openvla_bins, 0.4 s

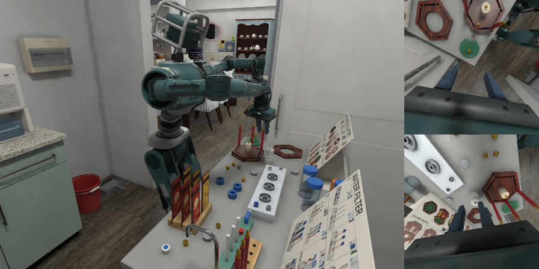R 292 -19 1133, 18 83 53, -70 -27 66, 30. L 321 -218 1436, -1 93 37, -98 -9 19, 60. Base. Camera 1436, 1 -93 -37

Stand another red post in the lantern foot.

105 155 59 116 108 130 70 128 128 128 128 128 128 140 128 128 128
